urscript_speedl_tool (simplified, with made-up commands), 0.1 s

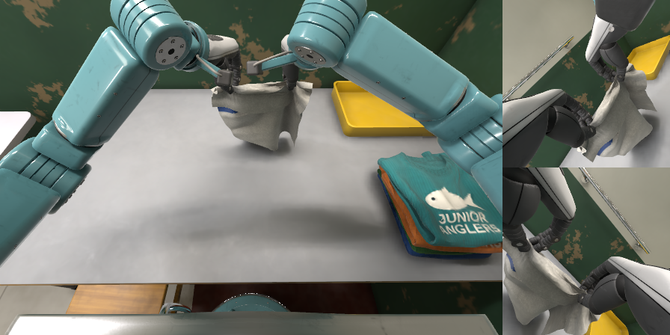R 84 293 413, 8 98 18, -1 -18 98, 0, tips 15 43 122, 21 56 125, 4 58 124. L -45 294 404, 9 98 18, -37 20 -91, 0, tips 17 -43 122, 21 -57 125, 5 -58 124. Base. Head 0 56. Camera 532, 0 83 56, 100 0 0

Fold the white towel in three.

right: speedl(in_tool([0.020, -0.071, 0.063, 0.11, 0.07, -0.01]), a=5)
right: rq_move(255)
right: set_thumb([0.000, 0.000, 0.000])
right: set_index([0.000, 0.000, 0.000])
right: set_middle([0.000, 0.000, 0.000])
left: speedl(in_tool([0.008, 0.059, 0.054, -0.08, -0.03, 0.00]), a=5)
left: rq_move(255)
left: set_thumb([0.000, 0.000, 0.000])
left: set_index([0.000, 0.000, 0.000])
left: set_middle([0.000, 0.000, 0.000])
set_base([0.000, 0.000, 0.00])
set_head([0.00, 0.00])
